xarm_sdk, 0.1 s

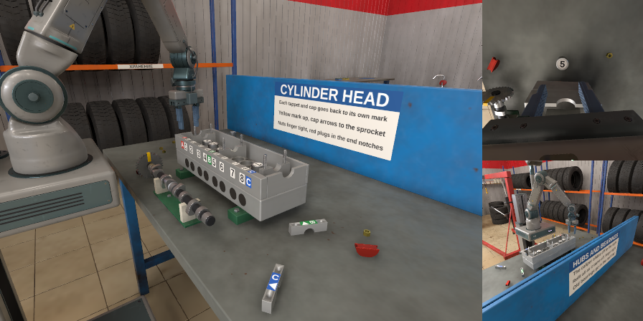R 474 156 945, 1 0 -100, 99 14 1, 52. Base. Camera 84 -740 1156, 53 77 -34, 82 -57 -1
arm.set_servo_cartesian([473.7, 156.3, 945.3, 179.4, 0.2, 97.8])
arm.set_gripper_position(399)
base.move(0.0, 0.0, 0.0)

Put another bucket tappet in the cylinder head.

arm.set_servo_cartesian([472.8, 170.3, 898.2, 179.4, -0.3, 99.3])
base.move(0.1, 0.0, 0.0)
